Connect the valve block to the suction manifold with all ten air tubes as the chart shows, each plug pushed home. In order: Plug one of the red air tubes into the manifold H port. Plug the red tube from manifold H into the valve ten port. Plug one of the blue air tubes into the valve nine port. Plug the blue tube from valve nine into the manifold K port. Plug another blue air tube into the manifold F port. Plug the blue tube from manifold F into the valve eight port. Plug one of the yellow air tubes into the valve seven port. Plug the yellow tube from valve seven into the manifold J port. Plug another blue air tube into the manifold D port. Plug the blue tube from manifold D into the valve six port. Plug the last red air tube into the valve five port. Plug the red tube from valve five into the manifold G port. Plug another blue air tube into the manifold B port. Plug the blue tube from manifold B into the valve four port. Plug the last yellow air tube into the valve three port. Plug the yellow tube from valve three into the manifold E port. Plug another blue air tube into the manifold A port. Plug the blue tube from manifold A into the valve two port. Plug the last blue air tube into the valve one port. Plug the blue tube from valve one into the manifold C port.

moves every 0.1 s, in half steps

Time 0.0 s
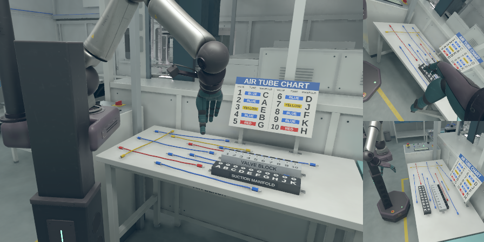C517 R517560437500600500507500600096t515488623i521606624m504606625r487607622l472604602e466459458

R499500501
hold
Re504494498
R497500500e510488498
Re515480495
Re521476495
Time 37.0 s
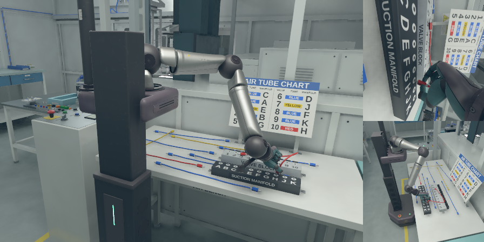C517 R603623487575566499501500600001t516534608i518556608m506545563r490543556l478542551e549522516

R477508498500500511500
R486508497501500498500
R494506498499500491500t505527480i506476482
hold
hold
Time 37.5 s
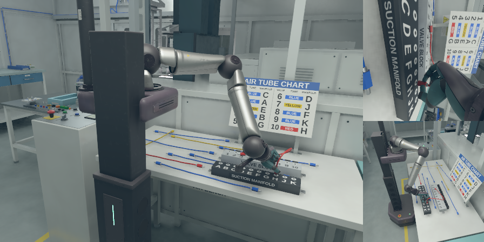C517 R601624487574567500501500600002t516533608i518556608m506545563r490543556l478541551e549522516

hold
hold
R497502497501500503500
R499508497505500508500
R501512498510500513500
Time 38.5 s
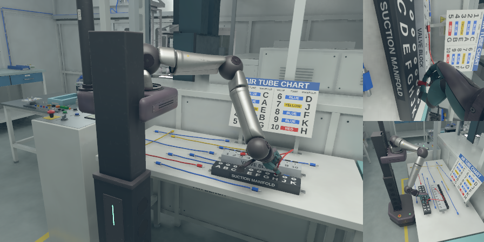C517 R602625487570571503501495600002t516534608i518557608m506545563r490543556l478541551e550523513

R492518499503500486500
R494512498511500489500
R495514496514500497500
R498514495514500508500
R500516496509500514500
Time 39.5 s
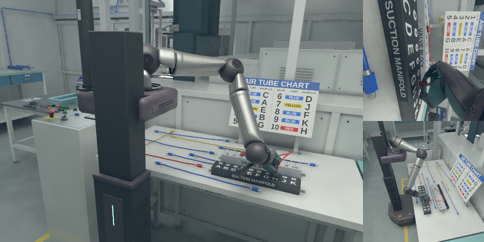C517 R602627487572569506500491600001t514534607i518557609m506545563r490543556l478541551e550525510

hold
R500502500
R498504499
R498500499
R498496499
hold
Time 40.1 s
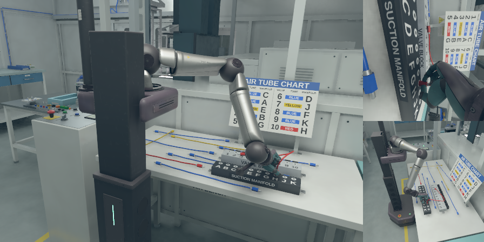C517 R602627487572570506500492600001t514534607i518557609m506545563r490543556l478541551e550525511

hold
hold
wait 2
R497500501t505519487i504482486m500500503r500499502l500499501
Rt504506496i501498495m500499506r500499503l501499503
Rt503494500i499509498m500497509r500498508l501498507
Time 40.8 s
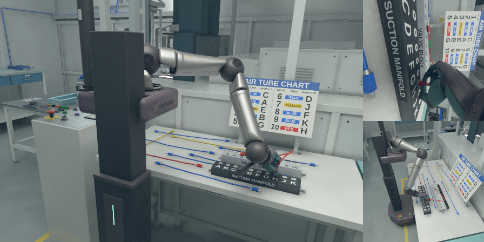C517 R602626487572569506500492600001t515534607i519557609m506544566r490542557l478541552e550525511

Rt502491501i498511499m500499508r500499505l501499505
R494498500t501490502i498512501m500500506r500499504
R492494499t500496499i499504500r500500504l500500502
R487488499m500501502r500500505
R477478499499500502500i500498500r500500505l500500502
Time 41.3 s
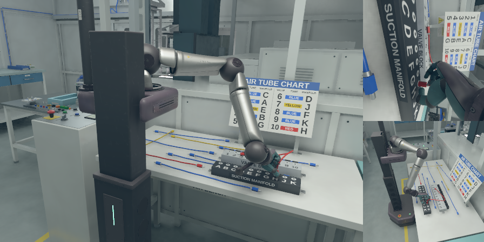C517 R601626487572569506500491600015t517526607i517568607m506543575r490541566l479539558e550524511

R464466503500500504500r500500501
R450454517500500511500
R441444535502500518500m500500499
R437438563501498530500r500500499
R437438589498496542500
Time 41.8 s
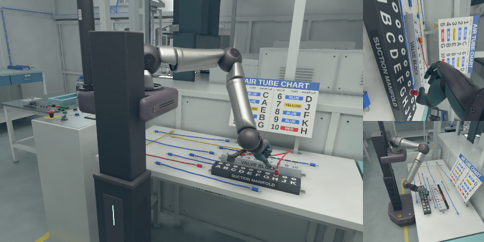C517 R591617492565576506501491600014t517526606i517567608m507544574r490541567l478539559e548514519

R443446613496492559500
R450456629492490570500e436422597
R464472636489486577500e438448587
R477490637487486577500e445478575
R495514627488486570500
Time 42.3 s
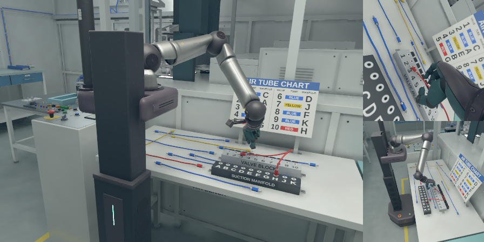C517 R580610516526596506497495600014t517526606i517567608m507544574r490541566l478539559e536499539

R508530611487488560500
R516536579490492541500
R515532549495496524500
R508520523
hold
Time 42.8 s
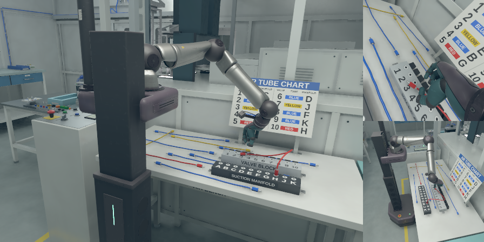C517 R581616535490600499491500600014t517526606i517567608m507544574r490541566l478539559e535507542

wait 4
R499498497
hold
hold
R495512496499506497500
R490528492500512496500
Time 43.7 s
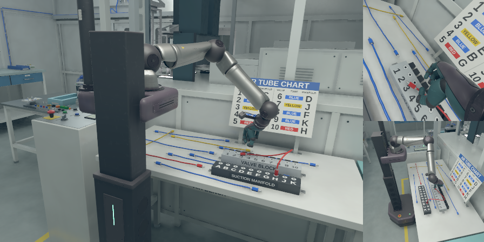C517 R581617535491600499491500600014t517526606i517567608m507544574r490541566l478539559e535507541

R485546490500518496500
R485556490500518494500
R488556493500514496500
R493546495
R496530499
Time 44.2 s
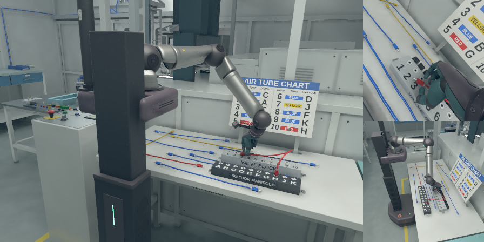C517 R579628534494600499502501600014t517526606i517567608m507544574r490541566l478539559e536513541

R498516499
R498506499
hold
hold
hold
R499500497t500505500i500495500
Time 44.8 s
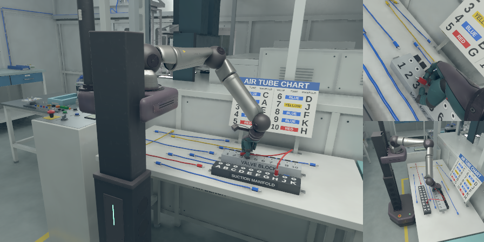C517 R579630534494600500503501600014t517526606i517567608m507544574r490541566l478539559e536514541

hold
Ri500495500
Rt500502500i500495500
R496498499i501495500
Rt500502500i500495500
